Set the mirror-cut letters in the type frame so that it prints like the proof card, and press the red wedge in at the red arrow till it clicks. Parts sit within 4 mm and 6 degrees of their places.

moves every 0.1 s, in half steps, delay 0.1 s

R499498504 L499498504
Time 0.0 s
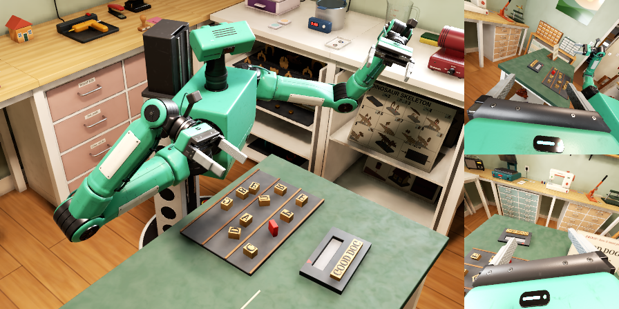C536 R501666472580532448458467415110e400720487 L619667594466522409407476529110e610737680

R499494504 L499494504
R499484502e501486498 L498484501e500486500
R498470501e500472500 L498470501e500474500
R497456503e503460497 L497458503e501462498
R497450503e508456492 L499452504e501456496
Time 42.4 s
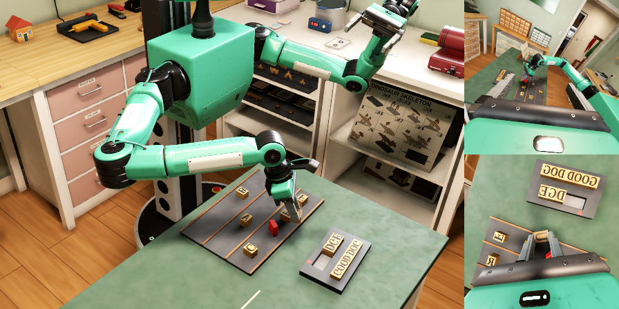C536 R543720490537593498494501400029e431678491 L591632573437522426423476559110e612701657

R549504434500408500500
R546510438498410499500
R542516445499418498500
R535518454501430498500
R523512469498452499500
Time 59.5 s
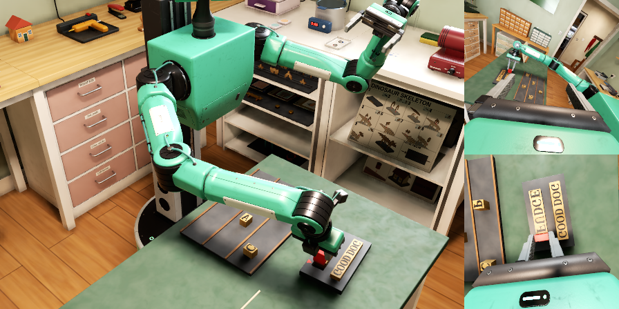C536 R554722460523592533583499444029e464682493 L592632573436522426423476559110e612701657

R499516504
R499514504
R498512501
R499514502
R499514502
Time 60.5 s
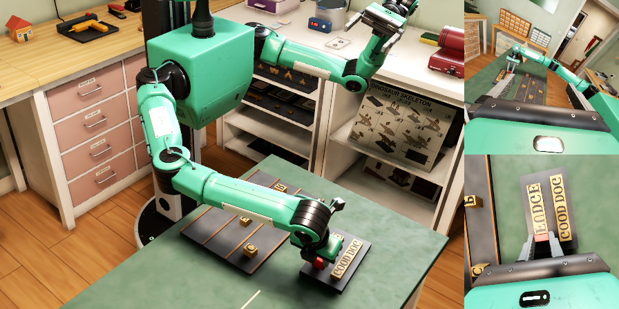C536 R554728460524591533583499444029e464685493 L591632573436522426423476559110e612701657

R499516502
R499506502e508494500
R499500502
R499496502
hold
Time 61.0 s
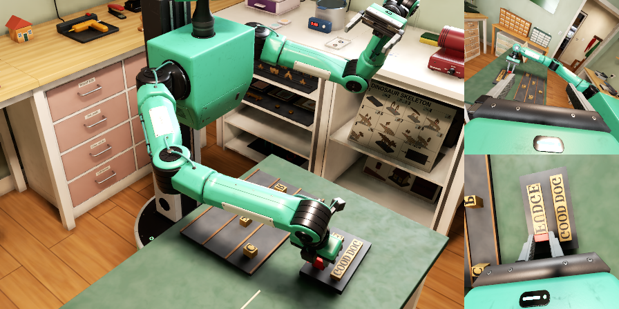C536 R554728460524591533583499444029e464684493 L592632573436522426423476559110e612701657

R499494502
hold
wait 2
R499494502499500502514
hold
hold
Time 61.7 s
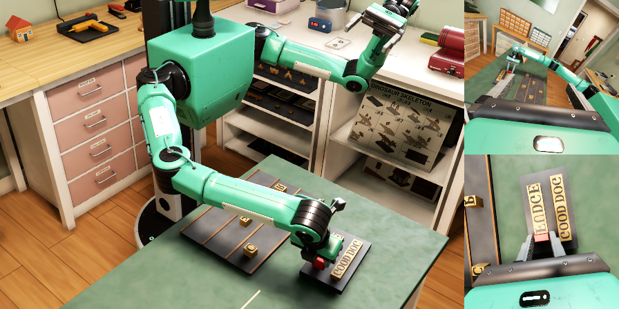C536 R554728460523591533583499444034e463684493 L591632573436522426423476559110e612701657

hold
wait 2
R499490502
R499480502
R499458504
R494438509
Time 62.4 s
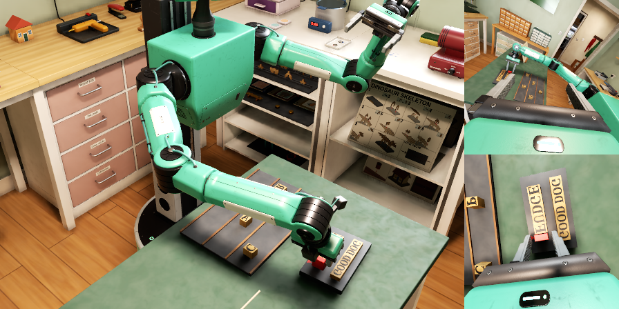C536 R554726460523592533583500444043e464683493 L592632573436522426423476559110e612701657

R485420519
R475414531
R469416539
R467428539
R476450529500500500500
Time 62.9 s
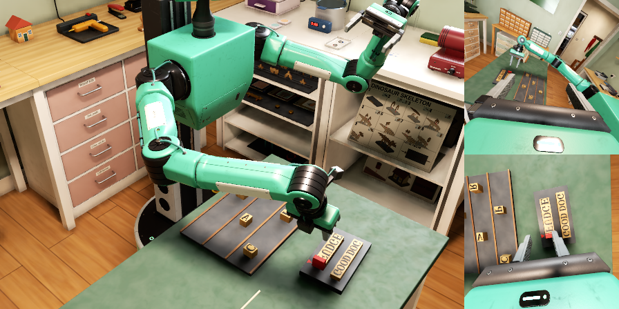C536 R549707466523592533583500444043e457675492 L591632573436522426423476559110e612701657

R485470519
hold
hold
hold
hold
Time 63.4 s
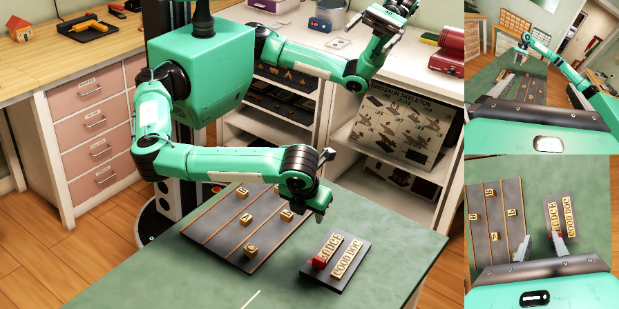C536 R546700470523592532583500444043e453673492 L592632573436522426423476559110e612701657

hold
hold
hold
hold
hold
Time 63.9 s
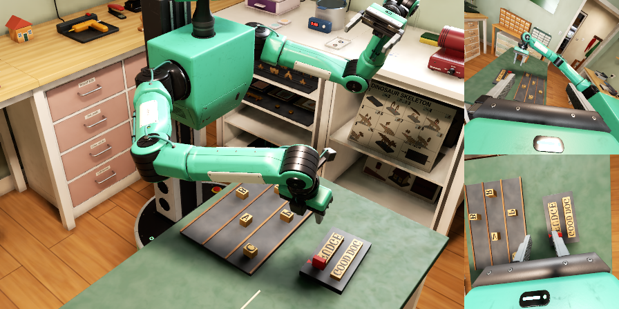C536 R546700469523592533583500444043e453673492 L591632573436522426423476559110e612701657

hold
hold
hold
hold
hold
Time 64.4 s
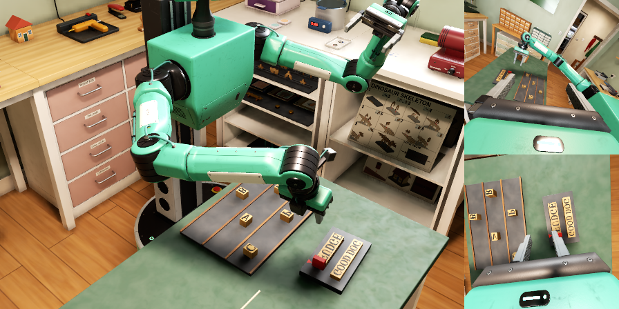C536 R546700469523592533583500444043e453673492 L591632573436522426423476559110e612701657

done
